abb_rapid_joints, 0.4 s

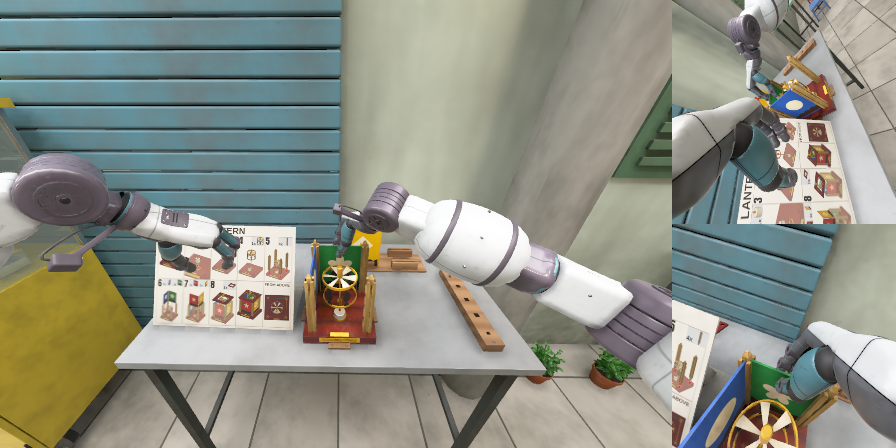R joints 101 38 -67 107 49 -71 70, 804 -12 194, 4 33 -94, 100 2 6, 0, tips 21 47 153, 34 67 155, 9 66 155. L joints 105 77 -62 125 88 -59 -27, 641 287 271, 37 14 -92, -36 93 0, 50, tips 21 -23 153, 34 -93 155, 9 -94 155. Torso joints 390. Base. Head 0 29. Camera 242 0 587, 88 0 -48, 0 -100 0
T_ROB_R: MoveAbsJ [100.8,37.8,-67.0,106.7,49.0,-70.6,70.2], vmax, fine, tool0;
T_ROB_R: g_MoveTo 0.0;
T_ROB_R: Set_thumb [21.1,46.7,153.1];
T_ROB_R: Set_index [33.6,67.4,154.6];
T_ROB_R: Set_middle [9.2,65.7,154.6];
T_ROB_L: MoveAbsJ [104.9,76.6,-62.4,125.5,88.2,-59.4,-27.3], vmax, fine, tool0;
T_ROB_L: g_MoveTo 50.3;
T_ROB_L: Set_thumb [21.4,-22.5,153.5];
T_ROB_L: Set_index [33.9,-92.8,154.6];
T_ROB_L: Set_middle [8.9,-93.6,155.0];
Set_torso [389.7];
Set_base [0.0,0.0,0.0];
Set_head [0.1,28.6];

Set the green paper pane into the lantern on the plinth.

T_ROB_R: MoveAbsJ [100.9,37.8,-66.9,106.7,49.1,-70.8,70.2], vmax, fine, tool0;
T_ROB_R: g_MoveTo 10.0;
T_ROB_R: Set_thumb [21.2,39.6,153.4];
T_ROB_R: Set_index [33.7,73.8,154.7];
T_ROB_R: Set_middle [9.1,73.2,154.9];
T_ROB_L: g_MoveTo 50.6;
T_ROB_L: Set_thumb [21.8,-22.0,153.5];
Set_base [0.1,0.2,0.0];
